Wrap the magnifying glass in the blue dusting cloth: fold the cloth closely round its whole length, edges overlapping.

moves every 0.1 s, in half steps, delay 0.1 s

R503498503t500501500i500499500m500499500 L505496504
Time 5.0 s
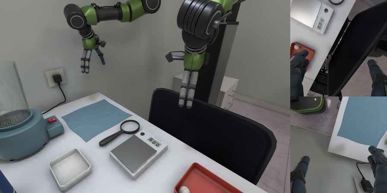C528 R436555436500600500464500407126t500425646i512573647m488573647e504482461 L538555361500600500536500593126t500575645i512426647m488426647e590459394

R504502498497502503500t500503501i500498501m500498501 L505496504500498500500
R506506492495506509500t500501500i500499500m500499500 L505496504500496500500t500499500i500501500m500501500
R512514482492514516500t500501500i500499500m500499500 L506496502498488499500
R518522471485522524500t500508503i500494502m500494502 L507494501498482496500
R526526465481528526500t500504500i500496500m500496500 L508492499498472496500t500497501i500502501m500502501
R529522461479532529500i500497499m500497499 L508492499497464495500t500493503i500505502m500505502
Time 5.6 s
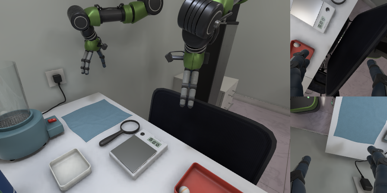C528 R437558432489599495456490411121t500431647i512569648m488569648e511485463 L538555361502600500529500596126t500574646i512427647m488427647e591461395

R533516460477534525500t500500498 L508492499497456495500t500498501i500502501m500502501
R536510459477534522500t500502499i500498499m500498499 L510492498495450493500t500495501i500504501m500504501
R537504461478536518500t500503500i500496500m500496500 L511492496495448493500t500502499i500498499m500498499
R539500462479536514500t500504500i500495500m500495500 L511492496494446495500t500494501i500504501m500504501
R542496464480536509500t500504500i500496500m500496500 L509490495494446495500t500501498i500501498m500501498
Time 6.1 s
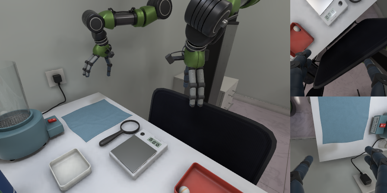C528 R445561422468593484437467430112t500435646i512564647m488564647e522489468 L539553360508600498490503599121t500569647i512431648m488431648e597467398

R545494464479536506500t500504500i500496500m500496500 L511490496493446497500t500497501i500502501m500502501
R548490467482536503500t500504500i500496500m500496500 L514490496493446497500t500491502i500507502m500507502
R549488468482534500500t500504500i500496500m500496500 L515490497493446497500t500500499i500501500m500501500
R549484468483534499500i500496500m500496500 L517488495494446498500t500495500i500505500m500505500
R551484469483534496500t500504500i500495500m500495500 L518486497493446499500t500504498i500497498m500497498
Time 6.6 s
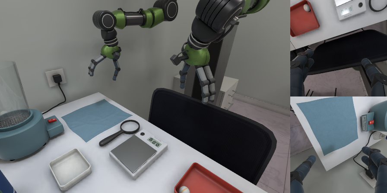C528 R453560415461590481423457452100t500441646i512558647m488558647e529491471 L542552358512599497455508589111t500563648i512436649m488436649e605475403

R552480470485532493500i500495500m500495500 L520486498494446501500t500501499i500498499m500498499
R554478472486532491500t500504500i500495500m500495500 L521484499494446501500t500495500i500503500m500503500
R557476471488532490500t500509500i500495500m500495500 L523484500494446501500t500500499i500501499m500501499
R558476473489530488500t500504500i500495500m500495500 L524482499496446502500t500497500i500503500m500503500
R560472474489530486500t500509500i500495500m500495500 L527482499496446502500t500491501i500507501m500507501
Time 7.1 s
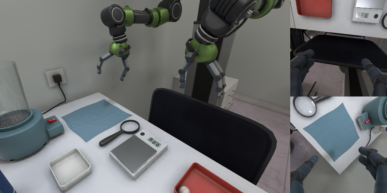C528 R465556409461590482412458478085t500448646i512551647m488551647e534492474 L545548358514599498423512562107t500562647i512437647m488437647e613481410

R560470477490528484500t500504500i500495500m500495500 L528480500496446502500t500499500i500500499m500500499
R560468480491528485500i500495500m500495500 L530478501496448505500t500497500i500503500m500503500
R560466480493528484500t500504500i500495500m500495500 L531476500496448505500t500505499i500497499m500497499
R562464481493528484500i500495500m500495500 L534476499496446505500t500502499i500499500m500499500
R564462482494528482500t500504500i500495500m500495500 L535476498496446505500t500497500i500502500m500502500
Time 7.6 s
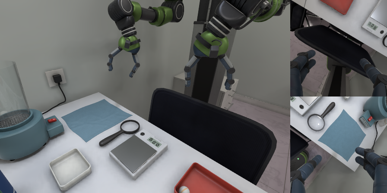C528 R477549403468593484405468501072t500455646i512544647m488544647e538492477 L551544357511599501404511526102t500559647i512440647m488440647e622486417

R567460485497528482500t500504500i500495500m500495500 L538476497498446506500t500500499i500500499m500500499
R565458486497528482500t500505500i500495500m500495500 L538474497497446507500t500494500i500505500m500505500
R567456490498528480500t500505500i500495500m500495500 L544472497497446507500t500501500i500499500m500499500
R569454491496528479500t500505500i500495500m500495500 L545472495497446507500t500495500i500504500m500504500
R571450496498528477500t500505500i500495500m500495500 L546472494498448506500t500502499i500501499m500501499
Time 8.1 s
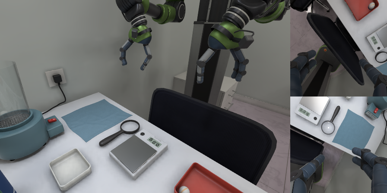C528 R492540400478597487404481522058t500461646i512536647m488536647e540493480 L559538357506600502401506485098t500556646i512442647m488442647e630490425

R572446497499528479500t500506500i500495500m500495500 L545474495496452505500i500499499m500499499
R572444500499530479500t500506500i500495500m500495500 L542476496496458505500i500499500m500499500
R573444502500530477500t500506500i500495500m500495500 L537480496496464505500
R563450505499526479500t500506500i500495500m500495500 L528484497497472503500i500501500m500501500
R550460505500520484500t500502499i500499500m500499500 L521490496499482502500
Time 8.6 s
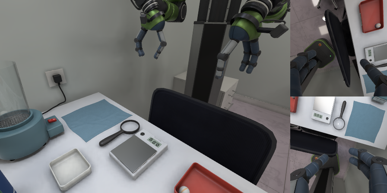C528 R508529400491599490410496543042t500470646i512529647m488529647e543492484 L568533355501600501412501453098t500558645i512443647m488443647e636492431

R530474504499512489500t500508498i500494499m500494499 L511494499499490502500
R516486503499506494500t500502500i500499500m500499500
Rt500506499i500496499m500496499
Rt500498500i500499500m500499500
Rt500498500
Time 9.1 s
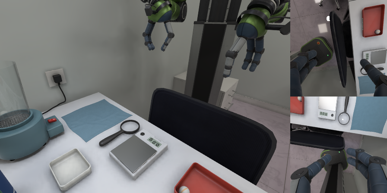C528 R513524400497599491413502550031t500477645i512525646m488525646e544492485 L570533355500600501415500448097t500558645i512443646m488443646e637492431

hold
hold
L503498503
R503498503
L503498503
L503498503
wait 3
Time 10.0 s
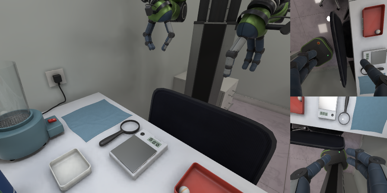C528 R513524400497599491413502550033t500474645i512525646m488525646e544492485 L570532355500600501415500448097t500558645i512443646m488443646e637492432

B502497495
B507490482
B513480466
B518470452
B522463441
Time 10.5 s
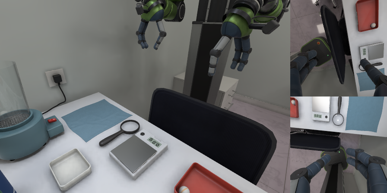C528 R494524409495599491420501559033t500474645i512525646m488525646e535492489 L546532357499600501409500458097t500558645i512443646m488443646e623492427

B524459435
B523459434
B521462438
B519468447
B514477460
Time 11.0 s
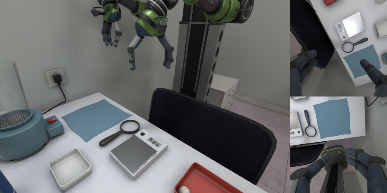C528 R458525431494600492434502575033t500474645i512525646m488525646e515492501 L497533370501600501402501478097t500558645i512443646m488443646e586492421

R511496499 B508487476
hold
hold
hold
hold
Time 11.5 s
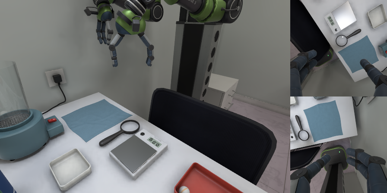C528 R454524436493599492437502578033t500474645i512525646m488525646e513492504 L491532373500600501402500482097t500558645i512443646m488443646e580492420

hold
hold
hold
hold
hold
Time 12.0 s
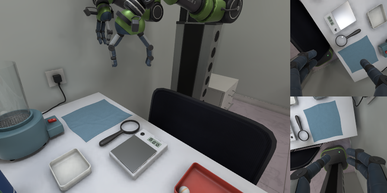C528 R453524436494600492437502578033t500474645i512525646m488525646e512492504 L490532373500600501402500482097t500558645i512443646m488443646e580492420

hold
R503502500 L503502500
R502512501e498512499 L500510500e498512499
R499522502e498524499 L499522502e498524499
R502534501e498538499 L502534501e498538499
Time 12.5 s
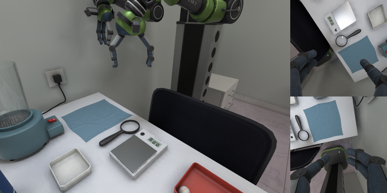C528 R453526436493599492437502578033t500474645i512525646m488525646e512494504 L490534373500600501402500482097t500558645i512443646m488443646e580493420

R502544501e498546499 L502544501e500546500
R503556500e500550500 L503556500e500550500
R502562501e502552501 L503562503e502552501
R502558501e500552500 L503558503e500552500
R502556501e500552500 L502556501e500552500
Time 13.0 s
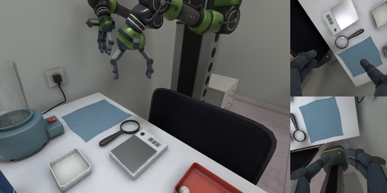C528 R453539436493599492437502578033t500474645i512525646m488525646e513505504 L490547373500600501402500482097t500558645i512443646m488443646e580504420

R502550501e500552500 L502550501e498552499
R502550501e500552500 L502550501e498552499
R502550501e500552500 L502550501e498552499
R502552501e500552500 L502552501e498552499
R503550503e500552500 L502550501e498552499
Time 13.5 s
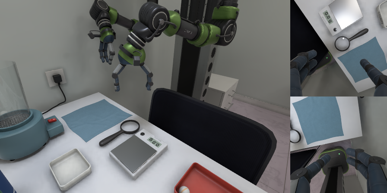C528 R453550436493599492437502578033t500474645i512525646m488525646e513516504 L490558373500600501402500482097t500558645i512443646m488443646e580515420

R503550503e500552500 L502550501e498552499
R502548501e498552499 L502548501e498552499
R502550501e498552499 L502550501e498552499
R503550500e498552499 L502550501e498552499
R503552500e498552499 L503552500e498552499
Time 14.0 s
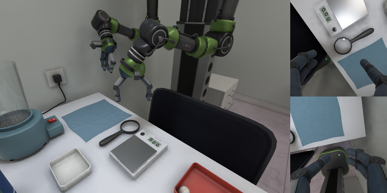C528 R453561436493599492437502578033t500474645i512525646m488525646e513527504 L490569373500600501402500482097t500558645i512443646m488443646e580527420

R502550501e498552499 L503550500e498552499
R502548501e498552499 L502548501e498552499
R502548501e498552499 L502548501e498552499
R502550501e498552499 L502552501e498552499
R502552501e498552499 L502552501e498552499
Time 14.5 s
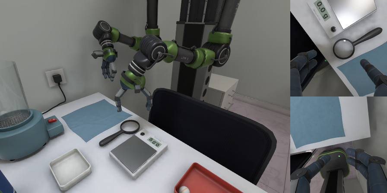C528 R453573436493599492437502578033t500474645i512525646m488525646e513539504 L490582373500600501402500482097t500558645i512443646m488443646e580538420

R502552501e498552499 L502552501e498552499
R502548501e498552499 L502546501e498552499
R502538501e497552497 L502538501e497552497
R502526501e497540497 L502526501e497540497
R502514501e497524497 L502516501e498524499
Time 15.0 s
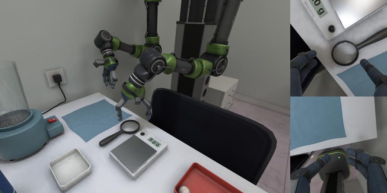C528 R453582436493599492437502578033t500474645i512525646m488525646e512550504 L490590373500600501402500482097t500558645i512443646m488443646e580549420

hold
hold
hold
L493506499500502500500
L483512499500504500500
L473518499499506502500
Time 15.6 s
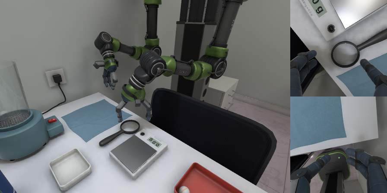C528 R453583436493599492437502578033t500474645i512525646m488525646e512551504 L489591373500600501401500483097t500558645i512443646m488443646e579550420

L473518499
L483512499499504502500
hold
R503500500 L499502502
hold
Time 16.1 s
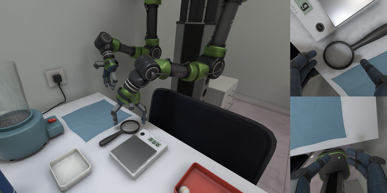C528 R453583436493599492437502578033t500474645i512525646m488525646e512551504 L485594373500600500401500486097t500558645i512443646m488443646e577550419

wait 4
L500498500
hold
hold
hold
L502500501
L502502501
L502506501
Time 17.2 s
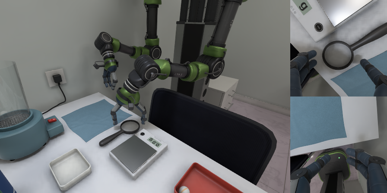C528 R453583436493599492437502578033t500474645i512525646m488525646e512551504 L485595373500600500401500486097t500558645i512443646m488443646e576550418

L502506501498498499500
L503508500
L503510500
L502512501
L502512501
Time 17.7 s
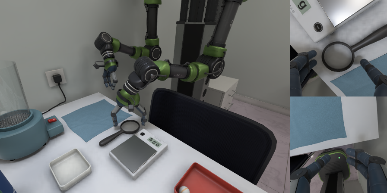C528 R453583436493599492437502578033t500474645i512525646m488525646e512551504 L485597372500600500401500485097t500558645i512443646m488443646e576550419

L502512501
L502512501
L502514501
L502514501
L502514501
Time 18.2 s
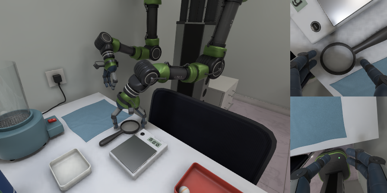C528 R453583436493599492437502578033t500474645i512525646m488525646e512551504 L485600372500600500401500485097t500558645i512443646m488443646e577550419

L502512501
L502512501
L502498501
hold
hold
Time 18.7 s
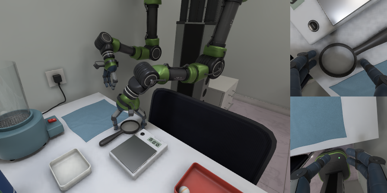C528 R453583436493599492437502578033t500474645i512525646m488525646e512551504 L485601373501600500401501485098t500558645i512443646m488443646e576550419

hold
hold
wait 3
Lt500495500i500505500m500505500
L502498501t500487500i500513500m500513500
Lt500487500i500513500m500513500
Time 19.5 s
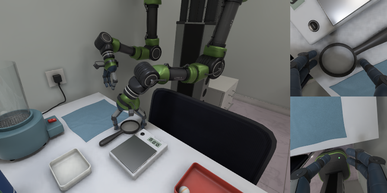C528 R453583436493599492437502578033t500474645i512525646m488525646e512551504 L485601373500600500401500485081t500550645i512451646m488451646e577550419

Lt500488500i500513500m500513500
Lt500496500i500502500m500504500
Lt500486499i500509500m500510500
Lt500476497i500516499m500518499
Lt500473497i500519499m500520499
Lt500473496i500521498m500523498
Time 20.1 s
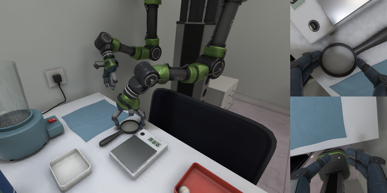C528 R453583436493599492437502578033t500474645i512525646m488525646e512551504 L485601373500600500401500485076t500546645i512454646m488452646e577550419

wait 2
L503484500500508500500
L500466500500516500500
L489446504499532502500
L478438511500548500500
L463448514500560500500
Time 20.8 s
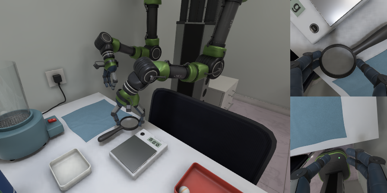C528 R453583436493599492437502578033t500474645i512525646m488525646e512551504 L483593373500600499400500502075t500546645i512455646m488452646e574549417

L454468519502566501500
L443484523502566501500
L437494526502568501500
L432496527500568500500
L432498527500568500500
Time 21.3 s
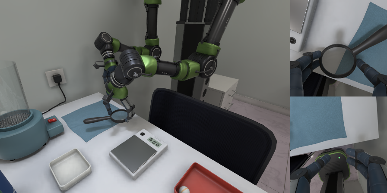C528 R453583436493599492437502578033t500474645i512525646m488525646e512551504 L469590378500600499416501554075t500546645i512455646m488452646e561545411

L432498527502568501500
L435498527502568501500
L435498527502568501500
L437502526500566503500
L448514522499564502500
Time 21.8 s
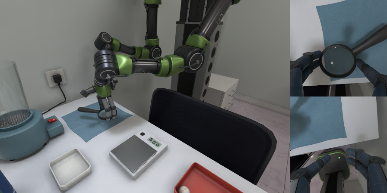C528 R453583436493599492437502578033t500474645i512525646m488525646e512551504 L456590383500600500450500586075t500546645i512455646m488452646e543535405

L461526517500560500500
L476530511500548500500
L489526504502534501500
L499518502
hold
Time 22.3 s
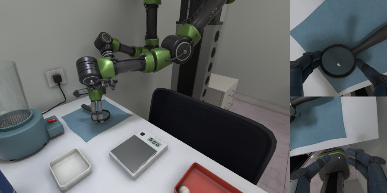C528 R453583436493599492437502578033t500474645i512525646m488525646e513551504 L450596385500600500481500598075t500546645i512455646m488452646e532527402

L504500501500502500500
hold
hold
L502504501
L502512501
L502518501499500502500
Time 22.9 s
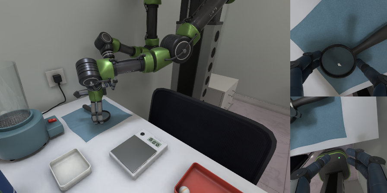C528 R453583436493599492437502578033t500474645i512525646m488525646e513551504 L450597386500600500482500598075t500546645i512455646m488452646e532526402

L502518501t500480498i500515499m500518499
L502512501t500493500i500505500m500506500
Lt500501500i500499500m500499500
Lt500502500i500498500m500498500
Lt500503500i500497500m500497500
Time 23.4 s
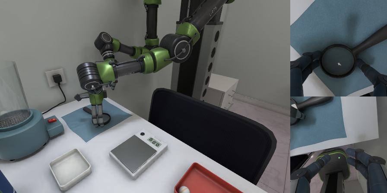C528 R453583436493599492437502578033t500474645i512525646m488525646e513551504 L450600386499600499482501598079t500548645i512453646m488451646e531526402

Lt500504500i500496500m500496500
Lt500506500i500495500m500495500
Lt500504500m500498500
Lm500501500
hold
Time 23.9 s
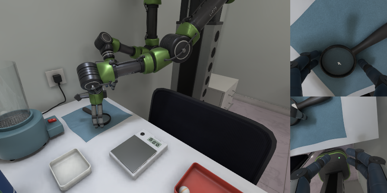C528 R453583436493599492437502578033t500474645i512525646m488525646e513551504 L450600386499600499482500598089t500554645i512448647m488447646e531526402

Lm500501500
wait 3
L503498500
hold
hold
L504482501
R500502500 L504466501500498500500t500498500i500501500m500501500
R498504499500502500500 L512456504500492500500t500494500i500503500m500504500
R497506497501504498500 L524458509500484500500t500495500
R495508496t500503500i500498500m500498500 L534470512500474500500i500501500m500502500
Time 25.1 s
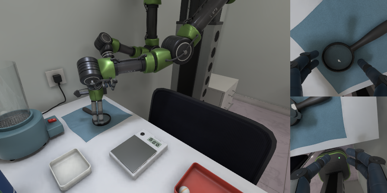C528 R453584436494600493438502578033t500474645i512525646m488525646e512551504 L452593386499600499476501597082t500549645i512450647m488450646e535529403

R494510495503504497500t500499500i500501500m500501500 L541482516500466500500t500492500i500506500m500506500
R491514492503506497500t500503500i500498500m500498500 L546492517501462498500t500496500i500504500m500504500
R489518491504508498500t500500501i500501500m500501500 L546496517503462500500t500494500i500505500m500506500
R488522490504508498500t500503500i500497500m500497500 L546498517502462501500t500496500i500505500m500505500
R486522491504508498500t500499500i500501500m500501500 L546498517500460500500t500494500i500509500m500505500
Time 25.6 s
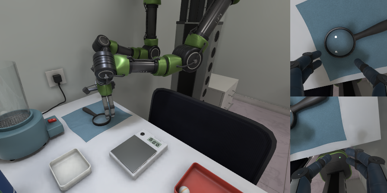C528 R450587434496600495441501581030t500476646i512524646m488524646e510551502 L460592390499600500452500588069t500542645i512456647m488456646e548539409

R485522490503508497500t500499500i500499500m500499500 L547498518500460500500t500495500i500505500m500505500
R486522491503508497500t500501500 L545498518500460500500t500495500i500508500m500509500
R486522491504508495500t500501500 L546498517500462500500t500495500i500505500m500505500
R486520491503508497500i500501500m500501500 L546498517500462500500t500495500i500508500m500508500
R488516493503508497500i500499500m500499500 L547498518500462500500t500495500i500505500m500505500
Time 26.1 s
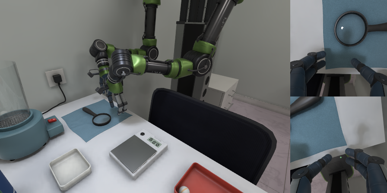C528 R447593432499600498447501585029t500477645i512523646m488523646e506551499 L471592394500600500426500568050t500534645i512467647m488467646e562546415

R491514492 L546500519500462500500t500492500i500508500m500508500
R494512495501504498500 L545504521500460500500t500496500i500505500m500505500
R495508496503504500500 L542512521500460500500t500496500i500505500m500505500
R497506497 L533518519500466500500t500496500i500505500m500505500
R498504499 L525522517500472500500i500505500m500505500
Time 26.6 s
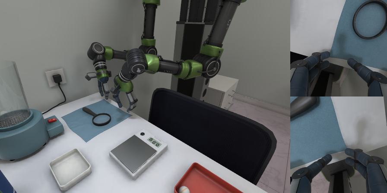C528 R445595431500600500450500586028t500477645i512522646m488522646e505551498 L479593398500600500411500546036t500527645i512474647m488474646e574550421

L514516511t500499500i500501500m500501500
L508508506500492500500t500493499i500506499m500505499
Lt500498500i500502500m500502500
Lt500496499i500504499m500504499
Lt500501501i500499501m500500501
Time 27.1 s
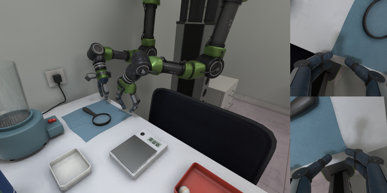C528 R445596431500600500450500586028t500477645i512522646m488522646e504551498 L480595399500600500408500539025t500521645i512479646m488479646e577550422

L502500501
R502508501 L500508503t500502501
R502516501498502499500 L500518503
R503524503 L497524503
R503524503 L497524503
R503520503 L499520502502500501500
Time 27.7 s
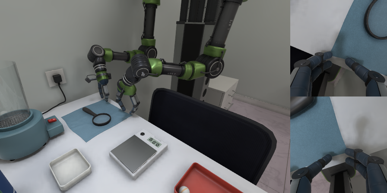C528 R445599431500600500451501587028t500477645i512522646m488522646e505551498 L480599399500600500408500540028t500523646i512478647m488478647e577550422

R502514501 L502516501
hold
R503506500t500504500i500497500m500497500 L502506501t500496500i500505500m500505500
R503506497i500496500m500496500 L497506500t500495500m500506500
R502504494t500505500m500496500 L494506501t500495500i500505500m500506500
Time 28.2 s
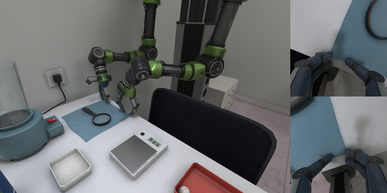C528 R445601431500600499450501587024t500479645i512520646m488520646e505551498 L480600400499600500408499539023t500521646i512481647m488481647e577550422

R502504491t500505500i500497500m500496500 L492506501t500495500i500505500m500506500
R502504491i500497501m500496501 L492506501t500495500i500505500m500506500
R503504490t500504501i500497501m500496501 L492506501t500495500i500504500m500506499
R503504490t500504500i500497500m500495500 L492506501t500495500i500504500m500506499
R503506490t500504500i500496500m500494499 L492506501t500496500i500504500m500505500
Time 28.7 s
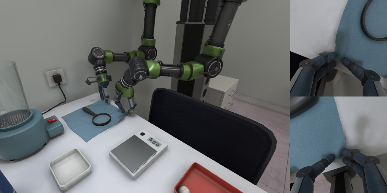C528 R446600428500600499450501587012t500485645i512515646m488514647e504551497 L477601400499600501408499540007t500513645i512488646m488490646e575550421

R503506490t500505500i500496500m500494499 L493504499t500496500i500504500m500505500
R503504490m500495500 L493504499t500496500i500504500m500505500
R502504491t500504501i500497501m500496501 L492504501i500503501m500505500
R502504494t500503501i500497501m500496501 Lt500497501i500503501m500505500
Rt500504501i500496501m500495500 Lt500497501i500504501m500504500
